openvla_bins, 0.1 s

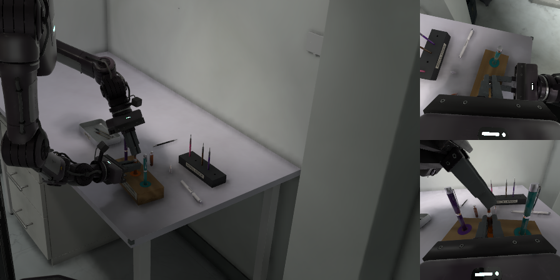R -240 80 1734, 69 -11 71, 69 39 -61, 10. L -236 34 1707, 32 94 10, -70 30 -64, 5. Base. Camera 998, 6 -87 -48

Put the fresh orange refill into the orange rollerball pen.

128 128 128 128 128 128 1 128 130 129 129 128 128 0 128 128 128
